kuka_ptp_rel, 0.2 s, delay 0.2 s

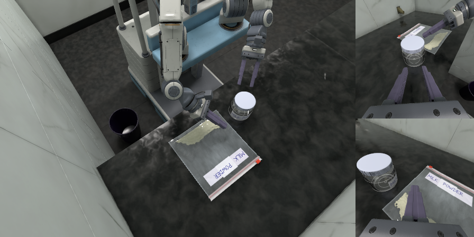R joints 36 17 123 79 51 49, 725 -280 906, 69 45 -57, 56 -83 2, 0. L joints -28 3 136 120 19 46, 643 -91 924, 52 -61 -60, -76 -65 1, 38. Torso joints 540. Camera 885 -594 1612, -36 25 -90, 59 81 -1

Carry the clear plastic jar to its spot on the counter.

R: PTP_REL {A1 -0.19, A2 0.12, A3 -0.23, A4 -0.30, A5 0.03, A6 0.36}
L: PTP_REL {A1 -0.08, A2 0.06, A3 -0.27, A4 -0.83, A5 -0.44, A6 1.00}
